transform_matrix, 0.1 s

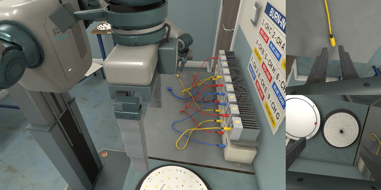R 463 -329 474, 0 0 -100, 0 100 0, 128. L 467 551 57, -13 34 -93, -94 -34 1, 25. Base. Camera 522 -537 720, -22 75 -62, 97 21 -9
right matrix: -1.000 0.000 -0.003 0.463 0.000 1.000 0.001 -0.329 0.003 0.001 -1.000 0.474; gripper: 0.128
left matrix: 0.314 -0.940 -0.131 0.467 -0.876 -0.340 0.341 0.551 -0.365 0.008 -0.931 0.057; gripper: 0.025
base: 0.000 0.000 0.000

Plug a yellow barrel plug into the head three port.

right matrix: -1.000 0.000 -0.002 0.463 0.000 1.000 0.001 -0.330 0.002 0.001 -1.000 0.474
left matrix: 0.339 -0.931 -0.134 0.467 -0.866 -0.364 0.343 0.550 -0.368 0.000 -0.930 0.052
